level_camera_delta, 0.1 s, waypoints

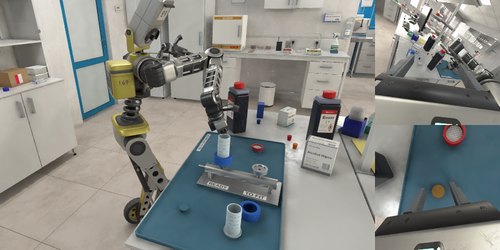R 169 501 963, 40 92 3, 9 0 -100, 58. L 9 207 1515, 69 7 -72, -66 -35 -67, 110. Camera 532, 0 41 91, 100 1 0

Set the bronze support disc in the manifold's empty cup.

R499505500500500500500 L499500501500499500500
